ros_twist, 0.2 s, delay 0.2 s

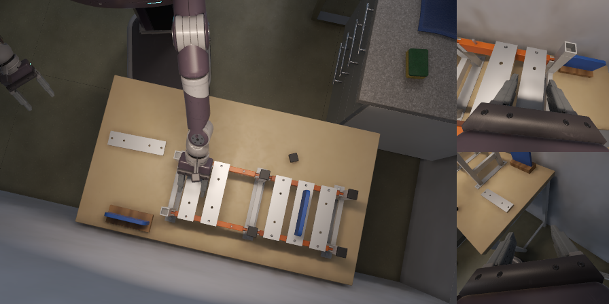R 412 -316 154, 60 36 -71, 51 -86 0, 72. L 715 159 156, 67 -18 -72, -26 -97 0, 59. Base. Camera 781 271 1522, -13 0 -99, 4 100 0

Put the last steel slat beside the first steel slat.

right_twist: {linear: {x: 0.096, y: 0.205, z: -0.070}, angular: {x: -0.04, y: 0.06, z: 0.59}}
right_gripper: {position: 0.072}
left_twist: {linear: {x: -0.003, y: 0.000, z: 0.203}, angular: {x: 0.00, y: 0.00, z: 0.00}}
left_gripper: {position: 0.059}
cmd_vel: {linear: {x: 0.000, y: 0.000}, angular: {z: 0.00}}
